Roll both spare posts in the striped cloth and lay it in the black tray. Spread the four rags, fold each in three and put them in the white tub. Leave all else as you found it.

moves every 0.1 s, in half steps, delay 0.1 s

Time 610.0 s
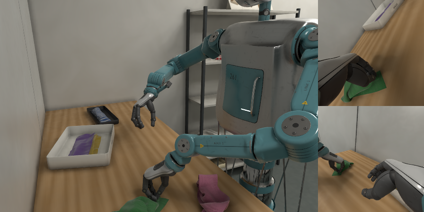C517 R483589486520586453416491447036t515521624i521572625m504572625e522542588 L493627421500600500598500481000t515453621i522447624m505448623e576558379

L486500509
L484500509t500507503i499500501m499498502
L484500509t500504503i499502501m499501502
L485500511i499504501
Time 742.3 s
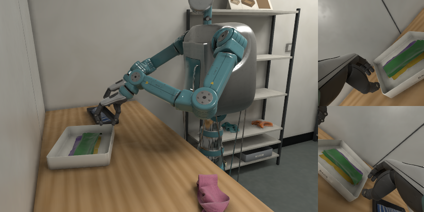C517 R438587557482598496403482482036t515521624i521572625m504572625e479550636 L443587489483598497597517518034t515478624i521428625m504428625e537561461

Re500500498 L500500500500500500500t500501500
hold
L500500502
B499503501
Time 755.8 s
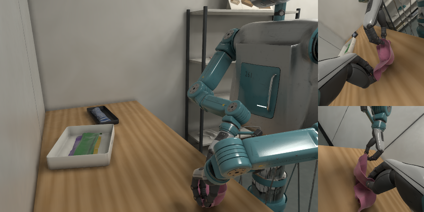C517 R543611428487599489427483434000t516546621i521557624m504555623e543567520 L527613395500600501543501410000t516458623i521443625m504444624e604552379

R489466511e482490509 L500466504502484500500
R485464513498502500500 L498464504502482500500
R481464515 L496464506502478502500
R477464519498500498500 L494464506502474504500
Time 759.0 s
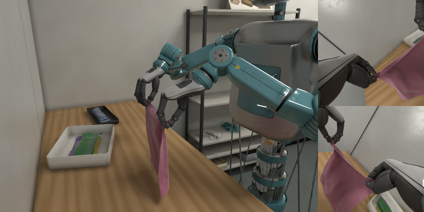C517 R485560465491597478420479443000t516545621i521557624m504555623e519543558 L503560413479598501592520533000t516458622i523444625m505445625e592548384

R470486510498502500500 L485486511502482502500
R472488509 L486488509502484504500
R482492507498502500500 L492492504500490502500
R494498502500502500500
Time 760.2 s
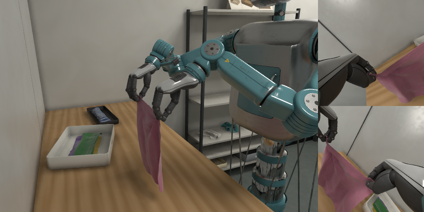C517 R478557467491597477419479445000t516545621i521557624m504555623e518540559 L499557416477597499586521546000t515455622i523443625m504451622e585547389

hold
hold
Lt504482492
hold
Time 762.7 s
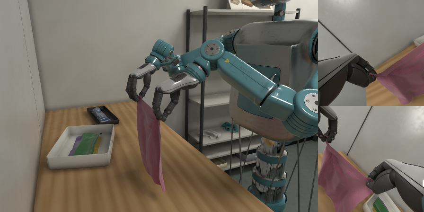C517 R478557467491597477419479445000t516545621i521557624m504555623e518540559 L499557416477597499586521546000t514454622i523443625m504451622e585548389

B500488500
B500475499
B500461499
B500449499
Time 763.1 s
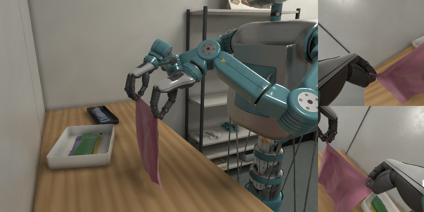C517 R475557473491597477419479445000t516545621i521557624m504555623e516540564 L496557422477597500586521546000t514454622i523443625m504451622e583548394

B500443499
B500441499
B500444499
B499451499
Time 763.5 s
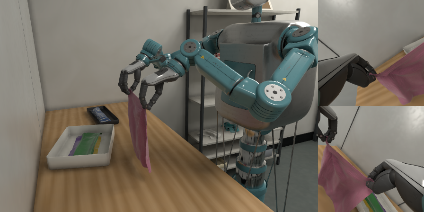C517 R467557494491597477419479446000t516545621i521557624m504555623e507540586 L488557443477597499586521546000t514454622i523443625m504451622e574548416

B499461499
B500474499
B500489499
hold
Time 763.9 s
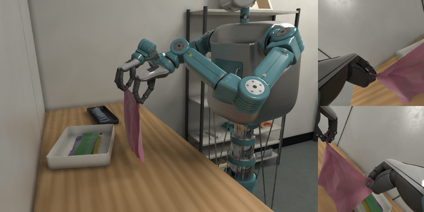C517 R460557513491597477419479446000t516545621i521557624m504555623e501540603 L480557461477597499587521545000t514454622i523443625m504451622e567547433

hold
hold
hold
hold
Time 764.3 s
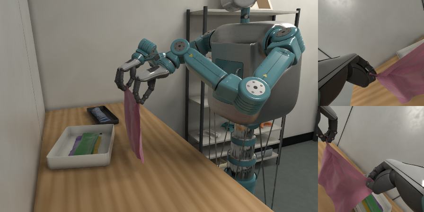C517 R460557512491597477419479446000t516545621i521557624m504555623e501540603 L481557460477597499587521545000t514454622i523443625m504451622e567547433

hold
hold
hold
hold
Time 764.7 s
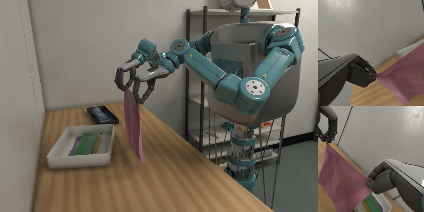C517 R460557512491597477419479446000t516545621i521557624m504555623e501540604 L481557460477597499587521545000t514454622i523443625m504451622e567548433

hold
hold
R500500500
hold
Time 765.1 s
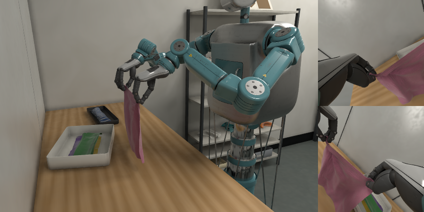C517 R460557512491597477419479446000t516545621i521557624m504555623e501540604 L481557460477597499587521545000t514454622i523443625m504451622e567548433

hold
hold
hold
hold
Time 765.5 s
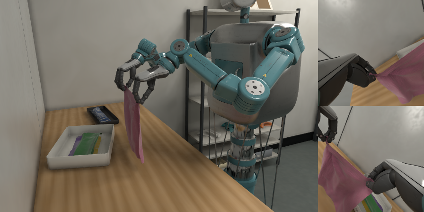C517 R460557512491597477419479446000t516545621i521557624m504555623e501540604 L481557460477597499587521545000t514454622i523443625m504451622e567548433

hold
hold
hold
R488502495500502502500 L490502495
R477504489500504502500 L477504489498500502500
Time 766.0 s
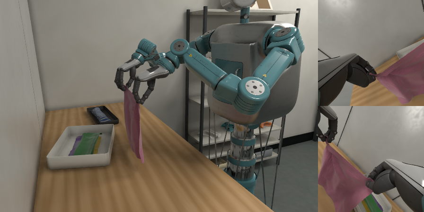C517 R460557512491597477419479446000t516545621i521557624m504555623e501540604 L481557460477597499587521545000t514454622i523443625m504451622e567548433

R471506485500504502500 L471506485
R473508485500504504500 L473508485
R477508487500504504500 L477508485498500504500
R479508489500506504500 L481508487
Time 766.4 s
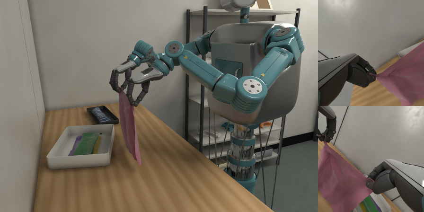C517 R455558509488597477417478448000t517545621i521557624m504555623e500540600 L476558458476597499586522545000t514454622i523443625m504451622e565547434

R482510491500506504500 L483512489498502504500
R486512493500506506500 L486514493
R492514494 L492514494498500502500
R496514498498504504500 L496514498498500502500
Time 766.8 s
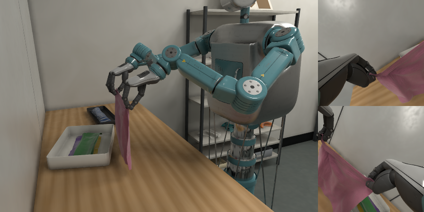C517 R451561507484596478416475452000t517545621i521557624m504554623e500541597 L471561456473596498586525544000t514454622i523443625m504451622e566547435

R502518502 L504518500
R510520503498502502500 L510520503500500502500
R516522507 L516522505500500504500
R522524509500500502500 L522522509
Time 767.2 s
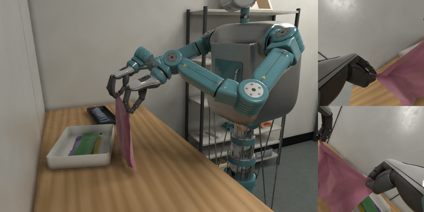C517 R452564507482596477416473453000t517545621i521556624m504554623e501543597 L472564456472596497586526544000t514454622i523443625m504451622e567550435

R527524513500500504500 L529524511498500502500i497518493
R531524514m500496499 L531522512496500502500
R535522516500500504500 L535522514496500502500
R539522518500502504500 L541522516t504481491
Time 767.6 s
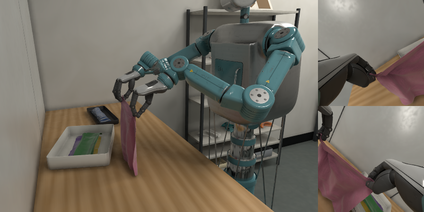C517 R457569509480595477416471453000t517545621i521556624m504554623e504547601 L478569458470595496585529544000t513454622i521443626m504450622e572554434

R543524518500502504500t501516493i499485494e515516527 L545524518498500502500e530516490
R543526518500500504500 L545526518496498502500m500503499
R541530518500500504500 L543532516496498502500i499519492
R541534518m500496498 L541534516496500502500
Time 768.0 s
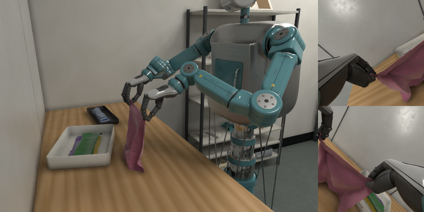C517 R466574513477595477417469454000t517545621i521556624m504554623e507551606 L487574462468595494584531544000t513454622i521443626m504450623e578558432

R541538518500500504500t501517492 L541538516
R541542518500500504500 L539542516496500502500
R541546516500502504500 L539544516m501504498
R539546516500502504500 L539546518496498502500
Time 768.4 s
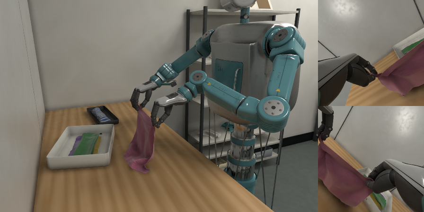C517 R475582517474594477418466454000t517546621i521556624m504554623e512556611 L496582465467594491584534543000t514452621i526445625m504450623e585563432

R539546516 L539546518e534518502
R539548518498500504500 L541548516496500502500i494516493
R539546516 L539546514
R539546516500500504500e527516519 L539546516496500502500t504483492m500504498
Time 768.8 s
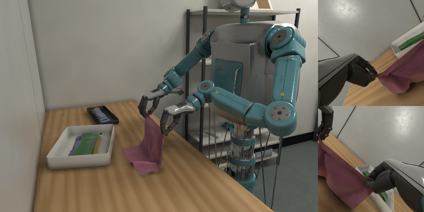C517 R482591520472593477418464455000t517546621i521556624m504554623e519562615 L503591468465593489583536543000t514452621i525445625m504450623e593567433

R537544516e525514517 L539544516i497517492
R537544516500500504500e527516517 L539544516496498502500
R537542516500502504500 L537542514i498518492
R537542516500502504500 L537542514
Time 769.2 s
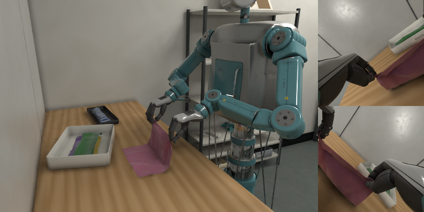C517 R490600523469592477419462455000t517546621i521556624m504554623e525565619 L511600471464592487582538542000t512451621i522444626m504449623e600571435

R537542516 L537542514496500500500
R537542516500500504500 L537542514496500502500
R535538514 L533538514496500502500i494516493e522508509
R533536512500500504500 L533536512e520506507
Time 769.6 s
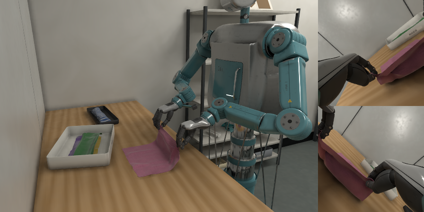C517 R498610526466591477420459456000t517546621i521556624m504554623e531569622 L519610475463591485582540541000t514451621i526445625m504450623e606573437

R531534512 L531534512498498502500e520508509
R529534513500502502500 L529532513498498502500
R527530513502502502500 L527530513i495517492
R525526511 L524528509498500500500
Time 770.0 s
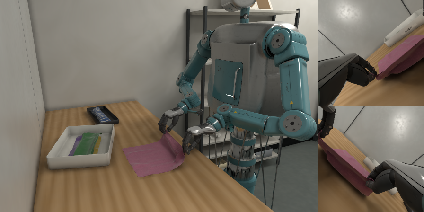C517 R504616528465591477421458456000t517546621i521556624m504554623e537571623 L525616477462591483581542541000t514451621i524445626m504450623e611575439

R523524511 L524526509
R521522511500502502500 L522522507498498498500i499518492
R518520509e508502502 L520520507
R518518509e506502502 L518518507
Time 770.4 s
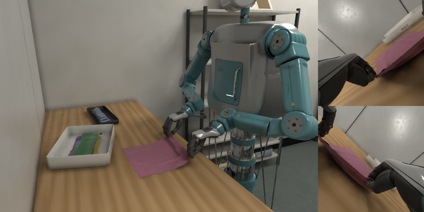C517 R509621530464591478421458456000t517546621i521556624m504554623e541573624 L530621479462591482581542541000t512451621i521444626m503448624e614576441

R516516507502500500500 L516516507498500500500
R514516507502500500500 L516514507
R508508504 L510508503
R504504502
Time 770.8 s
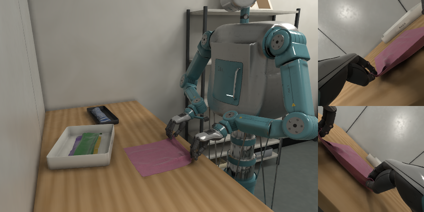C517 R512625532463591479421458456000t517546621i521556624m504554623e543574624 L534625481462590480581543541000t514451621i525445625m504450623e616577443

hold
hold
hold
R500498500502500496500t501514494i499486495 L500498500502500496500t503487493i495515493m501504498
R502498500504502492500t500504498i499493498m500501500 L502498500504500492500t502496498i495509496m500500499
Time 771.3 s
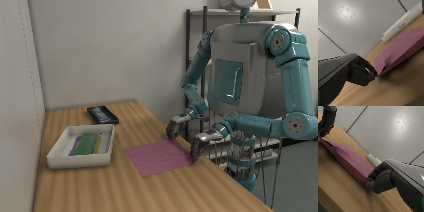C517 R513625532463591479421458456000t517546621i521556624m504554623e543574624 L534625481462591481581543541000t514451621i525445625m504450623e616577443

R502498502506502492500t499492502i500501500m500505501 L502498500505500490500t501511502i496499499m500492501
R502498502506502492500t498489503i500503501m500506502 L502498500505500490500t502512504i497499500m500494502
R500498502506502492500t499484503i500508501m500509502 L502498500506500492500t503520504i498493500m500490502
R502498500505500490500t499491502i500505501m500504501 L502498500506500492500t502514503i499496500m500496501
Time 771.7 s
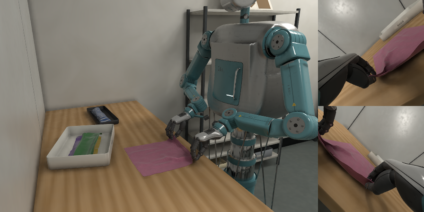C517 R513625533469593483418465456006t515538624i521558625m504559625e542574624 L535624481469594484583535543002t515460623i521443625m504443625e616577442

R502498498505500490500t500492500i500507500m500507500 L502498500503500490500t500511500i500492500m500492500
R502498500505502490500t500500499i500500499m500501500 L502498502503500490500t500501500i500499500m500498500
R502498500504502492500t500495500i500505500m500506500 L500498502506500492500t500503500i500495500m500494500e490496493
R504498500504502492500t500499500i500501500m500501500 L502498500506500492500t500501500i500498500m500498500
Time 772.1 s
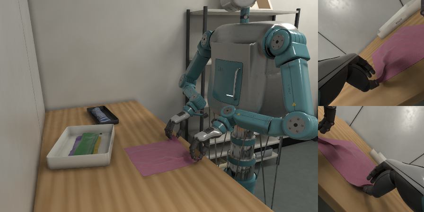C517 R514624533476596487415472455020t515530624i521564625m504564625e541573623 L535624481475596487585528544019t515471625i521437625m504437625e615577442

R502498500505502490500t500493500i500507500m500507500 L502498500505500490500t500507500i500492500m500493500
R502496502505502490500t500498500i500502500m500501500 L502496502505500490500t500501500i500499500m500499500
R506486504504502494500t500494500i500506500m500506500 L506486502504500492500t500506500i500494500m500494500
R510474503504502496500t500498500i500502500m500501500 L510476503502502494500t500501500i500499500m500498500
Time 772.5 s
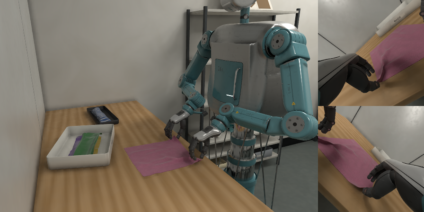C517 R515624533482598490413479456029t515525624i521569625m504569625e540573622 L536623481482598491587520545028t515475625i521432625m504432625e614576440

R510468503504502494500t500496500i500504500m500504500 L512468501502502496500t500505500i500495500m500495500
R506464502502504494500t501498500i500501500m500501500 L508466502504502496500t500501500i500499500m500499500
R502466502502504494500t501497500i500503500m500503500e488496493 L504466500504502494500t500504500i500496500m500496500
R500468500504504494500e483496491 L500468496504502492500
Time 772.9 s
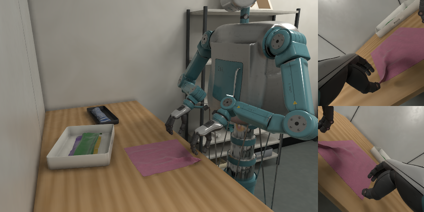C517 R517617534485599492411483457036t515521624i521572625m504572625e539573622 L538617482485599493588517544035t515478625i521428625m504428625e614575439

R490472499504504494500t500498500 L491472490i500498500
R476474495504504494500 L479474485502502494500
R458478494504504494500 L463476480502502494500
R441478491502504494500 L449478475504502494500e459486484
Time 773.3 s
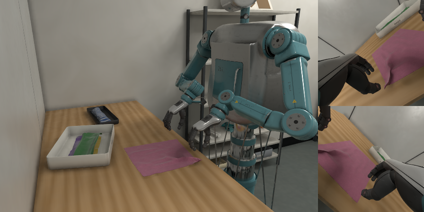C517 R514611534490599495409489459040t515519624i521574625m504574625e536572620 L536611480490599495590511543040t515481625i521426625m504425625e611573437

R429480488502504494500 L438482469504502496500e453482484
R425482486 L432484468502502496500
R427488486502502496500 L432488469502502496500
R431494486502504494500 L439492473504502494500
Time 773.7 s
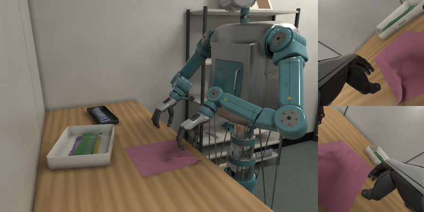C517 R499607531493600497408492461040t515519624i521574625m504574625e528569616 L523608473493600497591507542040t515481625i521426625m504425625e602570434

R437498485502504494500 L445498477
R445502487502502496500e475486479 L449502481502502496500
R451506487502500498500 L453506486
R453510486502502498500 L455508490502502498500
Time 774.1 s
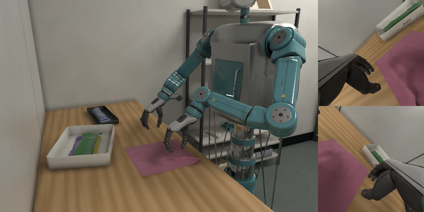C517 R487607528497600499407497463040t515519624i521574625m504574625e523567612 L511607469497600498591503541040t515481625i521426625m504425625e594568434

R457512486 L460512494502502498500
R459514488500500498500 L462514494502502498500
R463514490500500498500 L466516496502500498500
R469514490502502498500 L472514497500500498500
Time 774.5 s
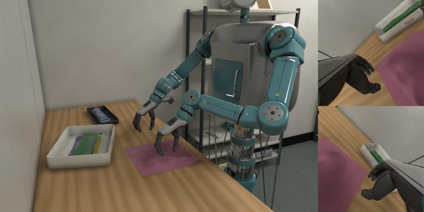C517 R478610526499600499407499463040t515519624i521574625m504574625e520566607 L503610468499600500592501539040t515481625i521426625m504425625e588568437

R484508493 L482508499
R494502498500500500500
hold
R500500500
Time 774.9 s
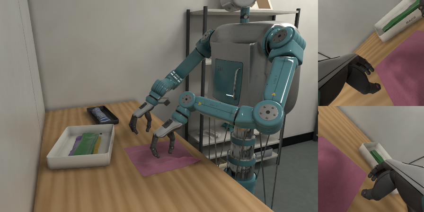C517 R475612525500600500407500464040t515519624i521574625m504574625e519565604 L500611468500600500592500539040t515481625i521426625m504425625e585568439

hold
L508500504502496500500
L521500515502490500500e504506504
L531502522500484500500e509512510
L538502528498480500500e511518517
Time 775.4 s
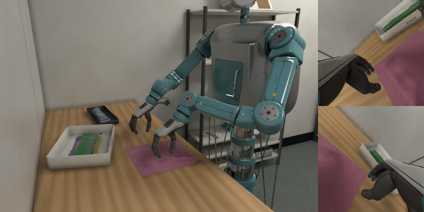C517 R475612525500600500407500464040t515519624i521574625m504574625e519566604 L501611468500600500591500541040t515481625i521426625m504425625e586568439

L542504530500476500500e511520523
L544506532500474500500
L546508530500474498500
L546510532500476498500
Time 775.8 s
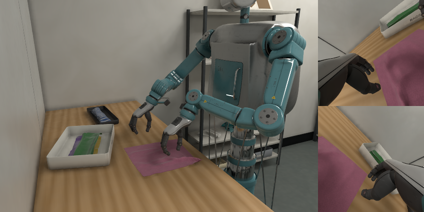C517 R475612525500600500407500464040t515519624i521574625m504574625e519566604 L510612475499600500582500557040t515481625i521426625m504425625e588572443

L548516532500476500500
L550526533500476500500
L546536530500478498500
L537540526500478498500
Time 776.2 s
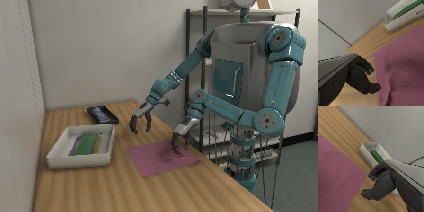C517 R475612525500600500407500464040t515519624i521574625m504574625e519566604 L520616481500600500571500570040t515481625i521426625m504425625e593577450

L527538517498482500500
L517534509500490500500
L508530504500496500500
L502524502e502500500
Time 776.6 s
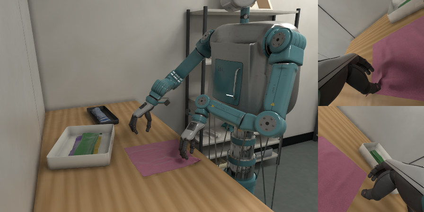C517 R475612525500600500407500464040t515519624i521574625m504574625e519566604 L526623485500600500562500578040t515481625i521426625m504425625e597581456

L502522502
L500518500
L502514500t500502500i500498500m500499500
L504506500
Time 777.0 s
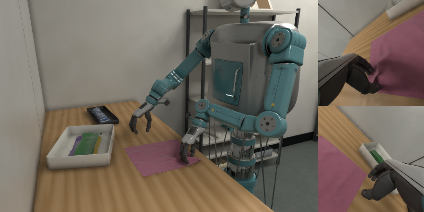C517 R475612525500600500407500464040t515519624i521574625m504574625e519566604 L527628485500600500562500579040t515481625i521426625m504425625e597581456

L506504498t500503500i500497500m500497500
L506504498t500504500i500497500
L506502498t500505500i500496500m501495500
L508502498t500506500i500496500
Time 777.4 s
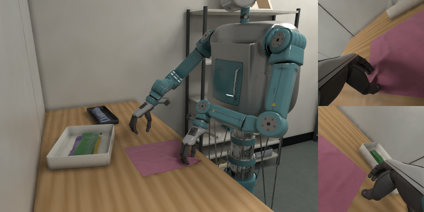C517 R475612525500600500407500464040t515519624i521574625m504574625e519566604 L527629485500600500562500579043t515482625i521424625m504424625e598581456

L508504496t500506500i500495500m500495500
L506502496t500505500m500496500
L506502498t499505500i500496500m500495500
L506502498t499504499m500496500
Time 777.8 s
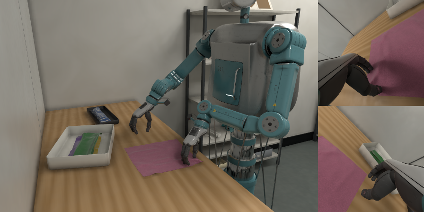C517 R475612525500600500407500464040t515519624i521574625m504574625e519566604 L529629485500600500562500579055t516488625i521418625m504419625e599581455

L506502498t499505499i500496499m500495500
L506502498
L506498498t500500501
L504490498t500498501i500501501m499499501
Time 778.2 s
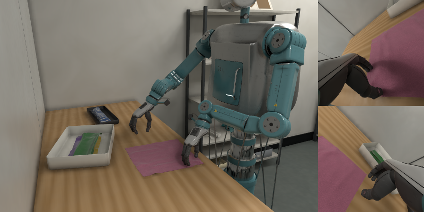C517 R475612525500600500407500464040t515519624i521574625m504574625e519566604 L530629484500600500562500579064t515493624i521414625m505414625e600581455

L500482500t500496501i500503501
L498476500t501492500i500506501m500502500
L498472500t501488499i500508500m500505499
L498472498500502500500t500499500i500501500m500504500
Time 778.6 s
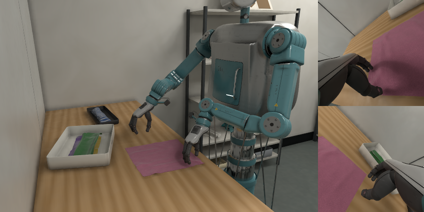C517 R475612525500600500407500464040t515519624i521574625m504574625e519566604 L530626484500600500562500579060t515490625i521417626m504413626e600581454

L490470493500510500500t500497500i500504500m500503500
L477466481500518500500t499504500i500499500m500502500e484484467
L464464470500524500500t499500500i500501500m500504500e478476457
L452466460500526500500t500497500i500502500m500502500e476472455
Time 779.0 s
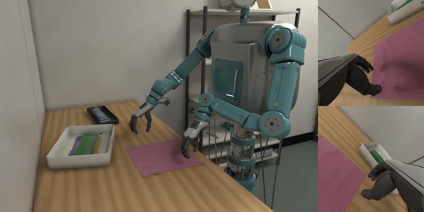C517 R475612525500600500407500464040t515519624i521574625m504574625e519566604 L529620483500600500565500576051t515485625i521421626m504417625e598579451

L446472457500526500500t500498500m500502500e478472457
L444482459500526500500t500498500e478472463
L446490463500524500500t500493499i500505499m500503500e480474469
L450496467500522500500t500499500i500501500m500504500e483476473
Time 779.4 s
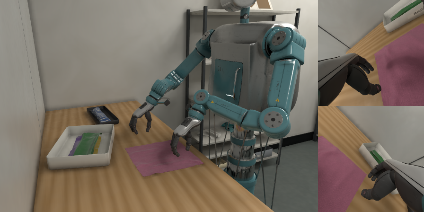C517 R475612525500600500407500464040t515519624i521574625m504574625e519566604 L519614475500600500578500562047t515484624i521422626m504420625e593574442

L454500472500522500500t500496500i500504500m500502500
L457500474500520500500t500501500i500500501m500502500
L457500478500518502500t500498500i500502500
L461500482502516502500t500501500i500499500m500502500
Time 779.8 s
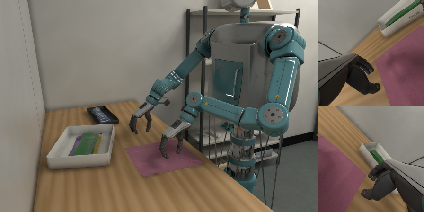C517 R475612525500600500407500464040t515519624i521574625m504574625e519566604 L507613468501600499588500547040t515480624i521426626m504423625e589569438

L471500487502512500500
L486498493500506500500i500499500
L498500498
hold
